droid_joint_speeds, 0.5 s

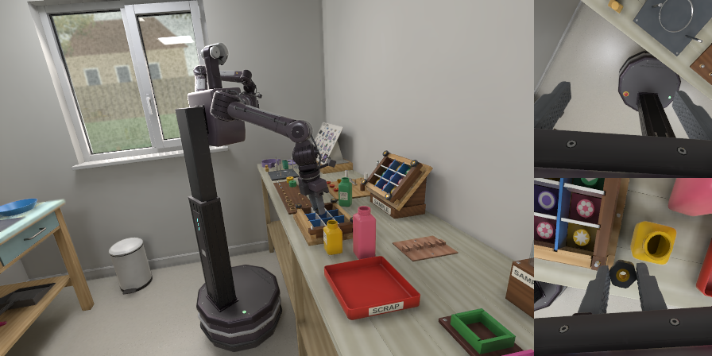R joints 84 142 -108 85 -60 14 -130, 12 -692 153, 19 -5 -98, -25 -97 0, 28. L joints -26 139 39 110 -74 41 144, 444 255 406, 0 0 -100, 0 -100 0, 110. Torso joints 862. Base. Camera -641 -1281 552, 57 76 -30, 78 -62 -10

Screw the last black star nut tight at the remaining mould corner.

[-0.13, -0.03, -0.39, 0.21, 0.51, -0.01, 0.13, 0.84, -0.01, 0.01, 0.00, -0.01, 0.00, 0.00, 0.00, 0.00, 0.000, 0.000, 0.000, 0.000]
